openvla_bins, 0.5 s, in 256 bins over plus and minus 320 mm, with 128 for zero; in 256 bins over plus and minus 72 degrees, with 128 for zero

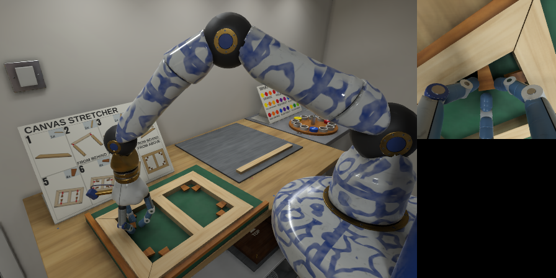R -199 231 688, 2 91 42, 30 -40 86, 20, tips 0 -20 147, 17 11 147, -12 6 145. Base. Camera 1325, -2 -91 -42

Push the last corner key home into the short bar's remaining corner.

127 127 128 128 128 128 35 128 126 129 130 130 129 128 128 128 128 128 128
